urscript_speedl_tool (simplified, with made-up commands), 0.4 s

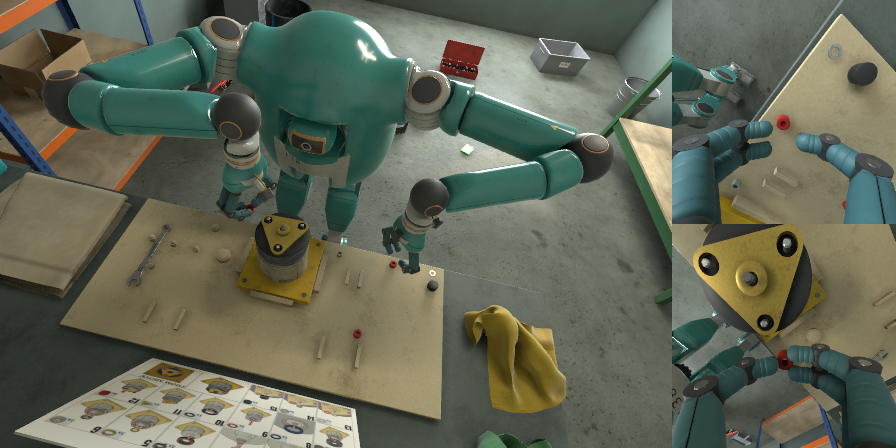R -112 587 445, 0 100 1, -73 0 -68, 9, tips 0 -14 129, 12 11 131, -12 12 131. L 235 713 421, 0 100 0, 39 0 -92, 22, tips 0 20 129, 12 -19 131, -12 -19 131. Base. Camera 766, 10 81 58, 99 -12 0

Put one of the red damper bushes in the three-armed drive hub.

right: speedl(in_tool([0.056, -0.041, -0.007, 0.00, 0.00, 0.00]), a=5)
right: rq_move(255)
right: set_thumb([0.000, 0.000, 0.000])
right: set_index([0.000, 0.000, 0.000])
right: set_middle([0.000, 0.000, 0.000])
left: speedl(in_tool([0.000, 0.000, 0.000, 0.00, 0.00, 0.00]), a=5)
left: rq_move(210)
left: set_thumb([0.000, 0.000, 0.000])
left: set_index([0.000, 0.000, 0.000])
left: set_middle([0.000, 0.000, 0.000])
set_base([0.000, 0.000, 0.000])
